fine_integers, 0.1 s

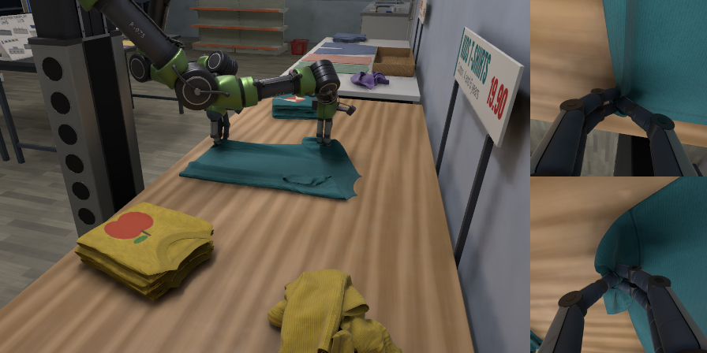R 583 173 50, 1 10 -99, -8 -99 -10, 0, tips 0 -9 145, 12 3 146, -12 4 146. L 247 124 32, 0 11 -99, -1 -99 -11, 0, tips 0 4 144, 12 -8 145, -12 -7 146. Base. Camera 716 -988 504, -24 86 -45, 96 28 0
58257,17275,4976,-30354,1166,-61,0,0,-912,14466,1152,313,14585,-1151,371,14633,24712,12398,3207,-30270,214,19,0,0,426,14421,1152,-843,14541,-1151,-745,14581,0,0,0

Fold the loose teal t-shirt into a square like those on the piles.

58328,15561,7470,-29454,881,6,0,0,2271,12347,1152,-2157,13110,-1152,-2269,13079,24709,11612,4315,-29280,209,66,0,0,-2648,12317,1151,1505,13242,-1151,1719,13241,-1,4,2
